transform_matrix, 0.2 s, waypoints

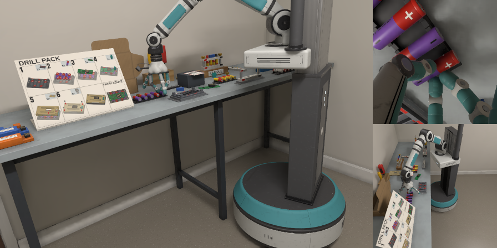R 572 346 854, 0 0 -100, -35 -94 0, 11, tips 0 -11 146, 106 -35 134, 7 13 147, -8 13 146, -106 -34 134. Base. Camera -371 1470 1183, 54 -77 -34, -83 -55 -8
matrix: 0.937 -0.350 -0.001 0.572 -0.350 -0.937 0.002 0.346 -0.002 -0.001 -1.000 0.854; gripper: 0.011; thumb: 0.000 -0.011 0.146; index: 0.106 -0.035 0.134; middle: 0.007 0.013 0.147; ring: -0.008 0.013 0.146; little: -0.106 -0.034 0.134
base: 0.000 0.000 0.000

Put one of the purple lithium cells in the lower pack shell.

matrix: 0.937 -0.350 -0.002 0.572 -0.350 -0.937 0.003 0.347 -0.003 -0.002 -1.000 0.853; gripper: 0.000; thumb: 0.000 -0.007 0.144; index: 0.102 -0.033 0.137; middle: 0.006 0.008 0.145; ring: -0.006 0.008 0.144; little: -0.102 -0.033 0.138
